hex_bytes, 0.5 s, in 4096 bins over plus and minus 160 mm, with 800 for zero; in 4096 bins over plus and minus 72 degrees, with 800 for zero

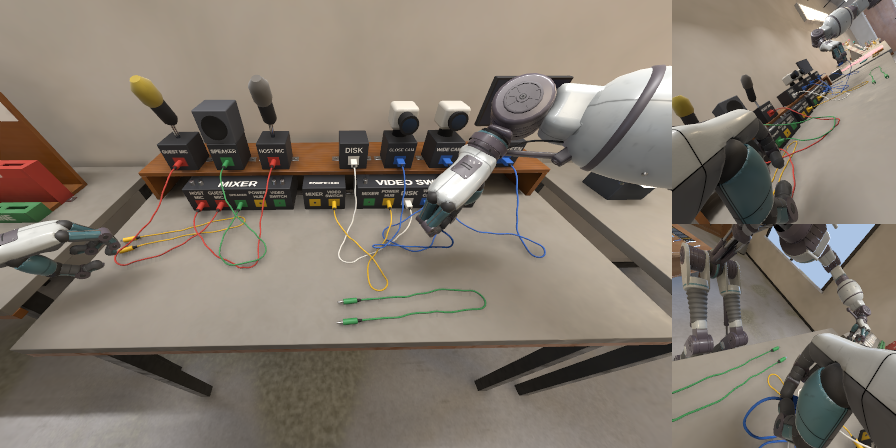R 213 350 333, -7 100 2, -84 -5 -54, 0, tips 24 46 134, 28 66 136, 9 54 85. L -511 412 303, 39 86 32, -68 50 -54, 9, tips 24 -37 133, 26 -79 135, 9 -54 93. Base. Head 0 45. Camera 479, 0 71 71, 100 0 0

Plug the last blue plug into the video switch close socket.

A0D2CC93C81D7D1A9AFFF800800800800800800800800800800800800800800800ECF800800800800800800800800800800800800800800
